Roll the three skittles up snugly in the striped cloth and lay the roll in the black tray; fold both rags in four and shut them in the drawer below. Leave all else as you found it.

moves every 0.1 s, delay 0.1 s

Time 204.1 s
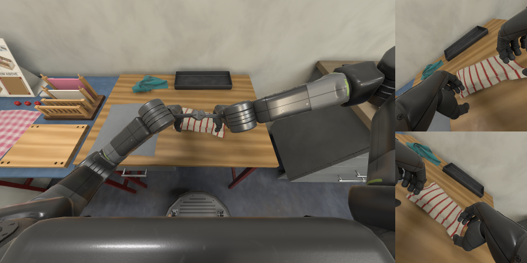C557 R518614330492600503500497600033t515523624i521571626m504571626r487571621l472572609e595536302 L480614331508600503500503400032t515477624i521430625m504430625r487429622l473427609e413609281 E500554

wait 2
R507498500
R516497502500499501500
R528496505500499502500
R537496507500499503500 L500499499
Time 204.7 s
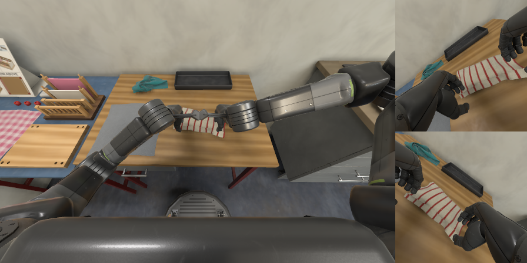C557 R521613331492600503500497600033t515523624i521571626m504571626r487571621l472572609e598536300 L480614331508600503500503400032t515477624i521430625m504430625r487429622l473427609e413609281 E500554

R543497510499499503500
R545498513499498503500
R544498517499498503500e534499463
R543499519499497503500e529505465
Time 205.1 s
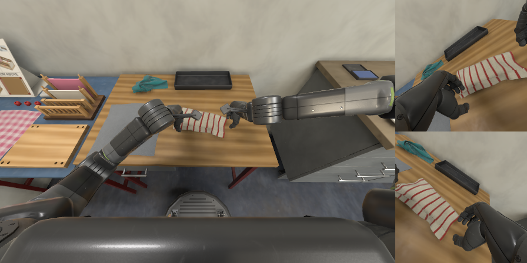C557 R536612335488599502498498600033t515523624i521571626m504571626r487571621l472572609e613537288 L479614331508600503500503400032t515477624i521430625m504430625r487429622l473427609e413609281 E500554

R542501521499497504500e525510468
R540503522499497504500
R536503523499497504500
R530503522
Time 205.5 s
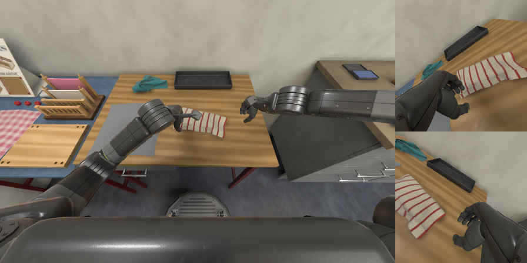C557 R552613343483598500494499600033t515523624i521571626m504571626r487571621l472572609e623539275 L479614331508600503500503400032t515477624i521430625m504430625r487429622l473427609e413609281 E500554

R521503517500498502500e503507494
R513502511e503509496
R506501505
R502499502500500500500
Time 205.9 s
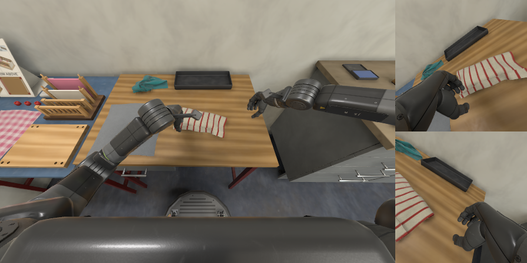C557 R561615350479598498492500600033t515523624i521571626m504571626r487571621l472572609e625541272 L479614331508600503500503400032t515477624i521430625m504430625r487429622l473427609e413609281 E500554

hold
hold
hold
hold
hold
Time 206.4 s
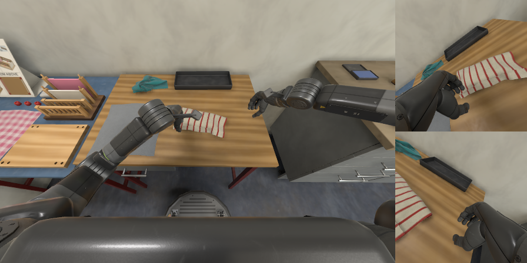C557 R562615350479598498492500600033t515523624i521571626m504571626r487571621l472572609e625542272 L479614331508600503500503400032t515477624i521430625m504430625r487429622l473427609e413609281 E500554

R498499499
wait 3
L504500503500501500500t500503500i500497500m500497500r500497500l500497500
L509501508500503500500t500508500i500492500m500491500r500491500l500492500
L516502516500505500500t500514500i500487500m500487500r500488500l500486500
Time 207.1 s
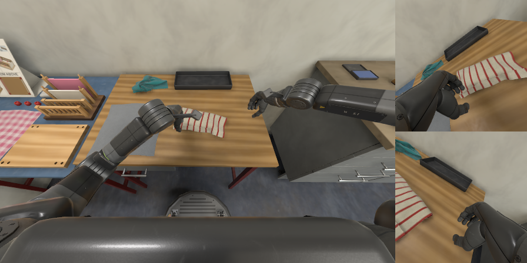C557 R562615350479598498492500600033t515523624i521571626m504571626r487571621l472572609e625542272 L480614331508600503500503400033t515477624i521429625m504429625r487429622l473427609e413609281 E500554

L521502521500506500500t500517500i500484500m500484500r500486500l500487500e513494515
L525503524500507500500t501518500i500482500m500483500r500484500l500487498
L527503526500507500500t501518500i500482500m500482500r500484499l500488496
L528504527500508500500t501515499i500487500m500483500r500482500l500489495
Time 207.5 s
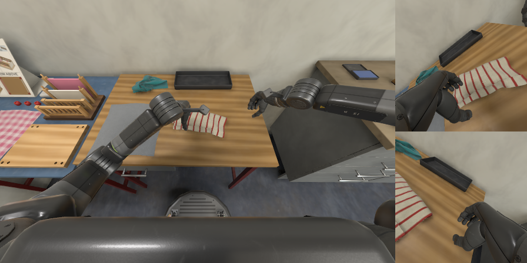C557 R562615350479598498492500600033t515523624i521571626m504571626r487571621l472572609e625542272 L488615338508600502492503400070t515496624i521410625m504411626r487412622l472409609e418607286 E500554

L528503527500508500500t500510498l500492496
L525503524500507500500i500495499r500493500l500493496
L522502520500506500500t500503499
L515501514500504500500l499496498
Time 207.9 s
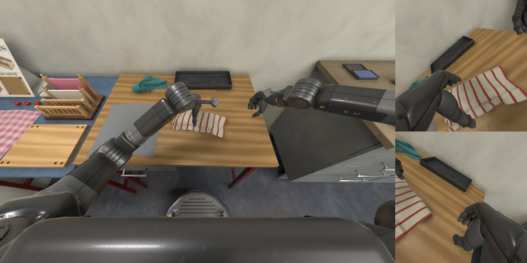C557 R562615350479598498492500600033t515523624i521571626m504571626r487571621l472572609e625542272 L499617349507600500482502402096t515511623i521396625m504394626r487394622l473399604e427604292 E500554

L510500510501503500500
L504500504
hold
hold
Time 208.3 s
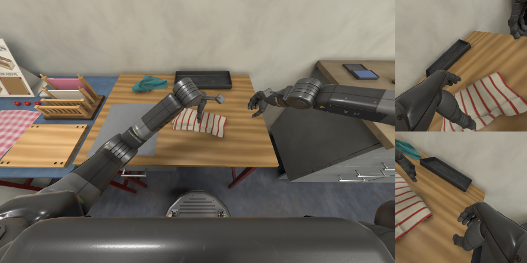C557 R561615350479598498492500600033t515523624i521571626m504571626r487571621l472572609e625542272 L503617353507600500477502403096t515513623i521396625m504394626r487393622l472396602e431602294 E500554

R499499499
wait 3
L498499499
hold
hold
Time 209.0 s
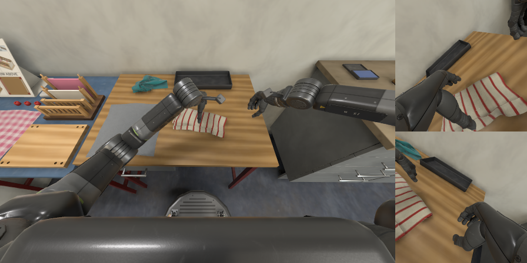C557 R561615350479598498492500600033t515523624i521571626m504571626r487571621l472572609e625542272 L503617353507600500477502403096t515513623i521396625m504394626r487393622l472395602e431602294 E500554

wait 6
Lt500503499i500494498m500498499r500499500
Lt500511495i500488494m500491494r500494497l500498499
Lt499518490i500480487m500483489r501490494l499491494
Lt502520486i500482487m500482487r500481487l499487490
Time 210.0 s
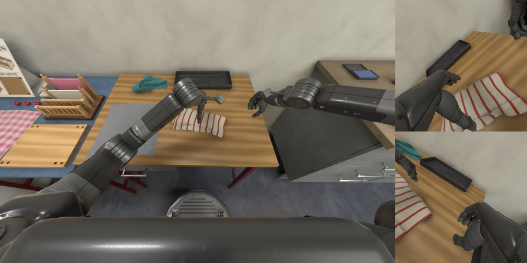C557 R561615350479598498492500600033t515523624i521571626m504571626r487571621l472572609e625542272 L503617353507600500477502403096t515516621i521390622m504391624r487392621l472395602e430602294 E500554

Lt499513489i500489491m501489491r500482486l498483484
Lt499506493i500493493m500491492
Lt499502497m500495496r500494495
Lr500498498l499497496
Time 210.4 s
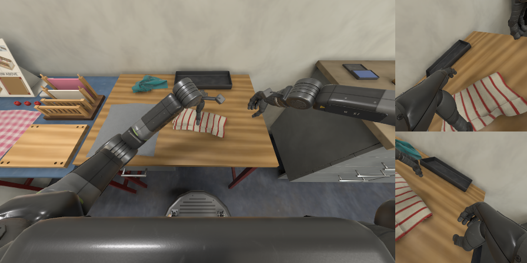C557 R561615350479598498492500600033t515523624i521571626m504571626r487571621l472572609e625542272 L503617353507600500477502403096t515536608i521372609m504373611r487371606l470378587e430602294 E500554

L499499500t500497503i500504504m500504504r500504503l502504504
L499501500t500491507i500511509m500510508r500510508l502509509
L499502500t500488509i500512510m500512510r500512510l502512511
L499505500t500490507i500513509m500512509r500512509l500511509
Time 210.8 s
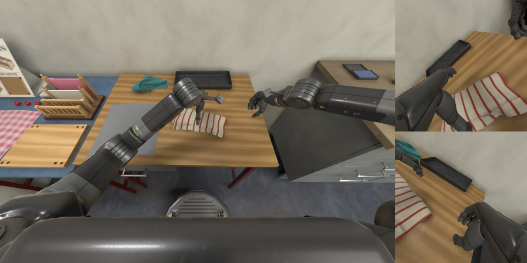C557 R561615350479598498492500600033t515523624i521571626m504571626r487571621l472572609e625542272 L503618353507600500477502403096t515533610i521375611m504374613r487374608l472382592e430602294 E500554

L499507500t500493505i500513508m500512508r500512508l500505504
L499509500t500495503i500506504m500506504r500506503l499502501
L500509500t500496502i500505503m500506503r500505503
L500509500t500495502r500503502
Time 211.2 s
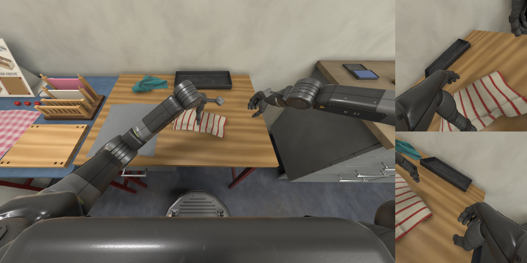C557 R561615350479598498492500600033t515523624i521571626m504571626r487571621l472572609e625542272 L503620354507600500477502403096t515521618i521390622m504389623r487388619l472394601e430603293 E500554

L500510500t500497502m500502501
L499510501t500499500i500504502m500502501
L499510501t500499501i500501500m500501500
L499509500t500497501i500501500
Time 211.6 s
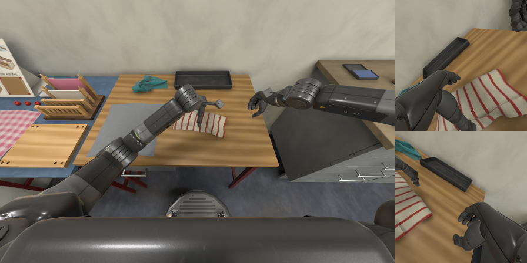C557 R561615350479598498492500600033t515523624i521571626m504571626r487571621l472572609e625542272 L503624354507600500477502403096t515517620i521392623m504392624r487391621l472394601e430605292 E500554

L500509499t500492503i500503501m500502500
L499509499t500499501i500497499m500499500
L499509500t500501501i500495498
L499508500
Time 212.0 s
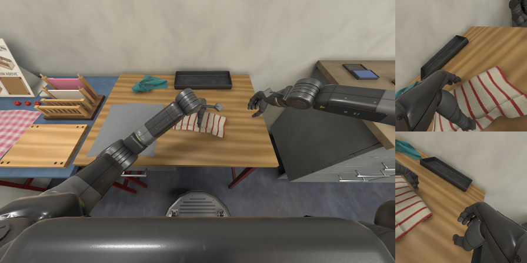C557 R561615350479598498492500600033t515523624i521571626m504571626r487571621l472572609e625542272 L504628354507600500477502403096t515512622i521397625m504393624r487391621l471394601e430606291 E500554

L499507500
L499505499i500496498
L499503499
Li500497499
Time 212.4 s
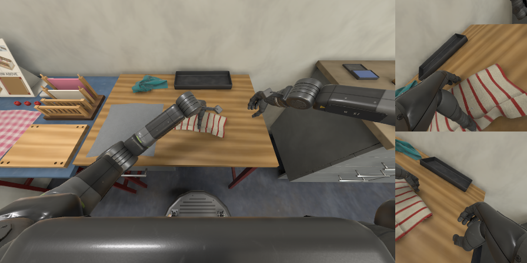C557 R561615350479598498492500600033t515523624i521571626m504571626r487571621l472572609e625542272 L503632355507600500477502403096t515514622i521395625m504392624r487391621l471394601e430607290 E500554

hold
Li500497499
hold
hold
